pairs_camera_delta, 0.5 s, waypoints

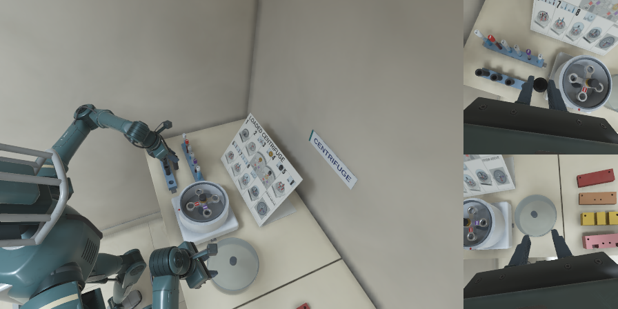R -67 327 778, 40 39 83, 52 65 -56, 43. L -233 8 1067, 40 40 82, 50 66 -56, 27. Base. Camera 1050, 3 -67 -75

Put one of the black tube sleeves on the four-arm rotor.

R: position x=+0 y=+0 z=+0 | L: position x=+71 y=+4 z=-65 rotation rx=-0.1 ry=+3.9 rz=+3.8 grip=-27 | base forward=+0 left=+0 turn_left=+0.0
